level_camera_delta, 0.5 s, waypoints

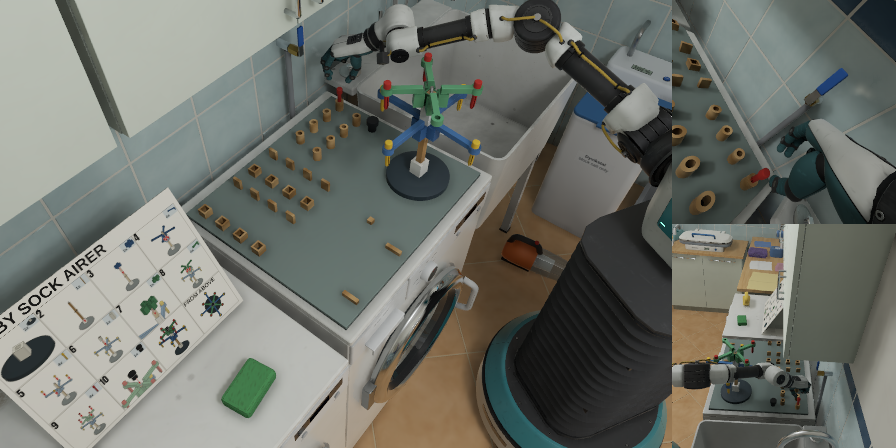R 6 926 1223, -20 97 12, -97 -21 14, 35, tips 15 22 125, 24 71 126, 7 71 125, -10 40 66, -21 39 59. Base. Camera 1901, 0 79 62, 100 0 0

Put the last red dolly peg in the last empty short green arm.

R501541500t500500500i500501500m500499500r500500500l500501499 B500500500
